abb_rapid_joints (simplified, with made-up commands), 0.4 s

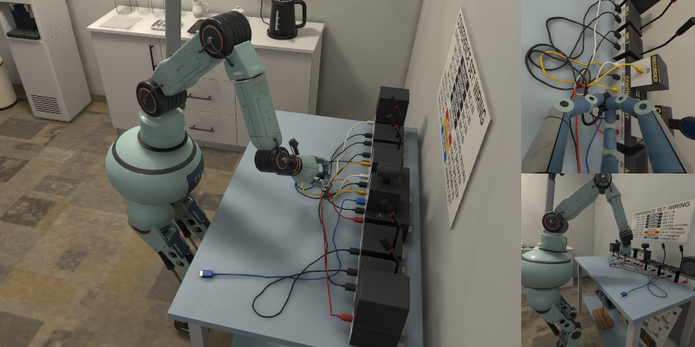R joints 25 35 116 -90 -54 88, 510 -31 136, 53 62 -59, 85 -35 40, 6, tips 0 -16 145, 4 2 142, -9 9 144. Torso joints 286. Base. Camera 596 -1158 1027, -20 76 -62, 97 25 0
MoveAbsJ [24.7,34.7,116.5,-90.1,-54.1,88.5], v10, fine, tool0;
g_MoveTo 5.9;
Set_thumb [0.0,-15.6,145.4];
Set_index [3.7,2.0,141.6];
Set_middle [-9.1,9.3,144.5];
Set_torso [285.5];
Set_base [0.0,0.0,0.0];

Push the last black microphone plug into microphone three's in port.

MoveAbsJ [28.4,37.2,121.5,-61.8,-51.4,78.3], v300, fine, tool0;
g_MoveTo 0.0;
Set_thumb [0.0,-0.9,137.6];
Set_index [-8.1,-5.1,132.7];
Set_middle [6.4,-3.7,133.0];
Set_base [-0.1,0.0,0.0];
